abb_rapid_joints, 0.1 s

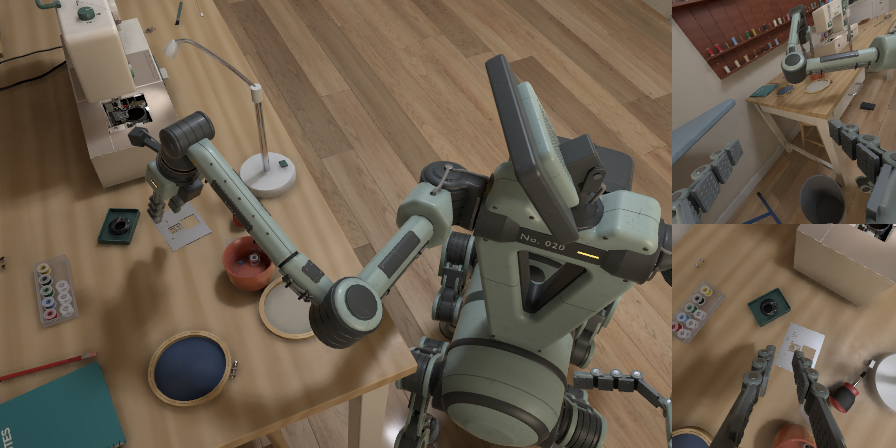R joints 100 7 59 100 79 93 2, 298 -659 95, -7 -42 -91, -92 38 -10, 27. L joints 58 40 -16 118 -70 76 -26, 460 46 163, 12 -95 -30, -97 -6 -22, 116. Torso joints 77. Camera 848 -110 913, -59 -24 -77, -37 93 -1
T_ROB_R: MoveAbsJ [100.1,6.9,58.7,99.7,79.3,92.8,1.7], vmax, fine, tool0;
T_ROB_R: g_MoveTo 27.0;
T_ROB_L: MoveAbsJ [57.5,39.7,-15.8,118.1,-70.3,75.6,-26.0], vmax, fine, tool0;
T_ROB_L: g_MoveTo 116.0;
Set_torso [76.7];

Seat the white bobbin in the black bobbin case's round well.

T_ROB_R: MoveAbsJ [100.8,4.2,57.7,100.0,72.8,99.5,16.7], vmax, fine, tool0;
T_ROB_L: MoveAbsJ [57.2,39.8,-15.7,118.3,-70.2,75.6,-26.1], vmax, fine, tool0;
Set_torso [78.0];
